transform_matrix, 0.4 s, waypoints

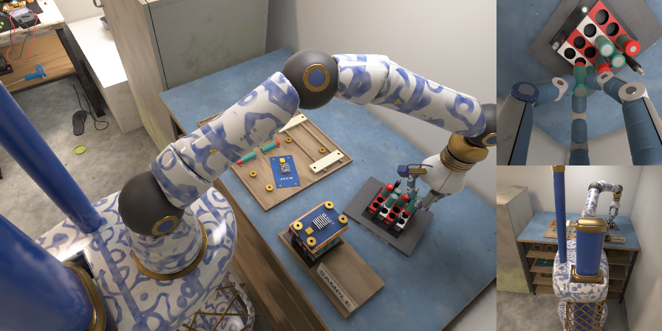R 584 -265 970, -1 2 -100, 92 40 0, 13, tips 0 -13 146, 14 8 147, -13 8 147. Base. Camera 16 -317 1597, 38 48 -79, 79 -61 2
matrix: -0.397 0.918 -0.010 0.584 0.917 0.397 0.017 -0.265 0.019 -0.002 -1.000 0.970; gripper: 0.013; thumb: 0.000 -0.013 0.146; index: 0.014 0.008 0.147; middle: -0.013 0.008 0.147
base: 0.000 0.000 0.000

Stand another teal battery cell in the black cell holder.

matrix: -0.398 0.917 -0.006 0.584 0.917 0.398 0.013 -0.264 0.015 0.000 -1.000 0.960; gripper: 0.000; thumb: 0.000 -0.009 0.144; index: 0.004 0.004 0.143; middle: -0.004 0.004 0.142
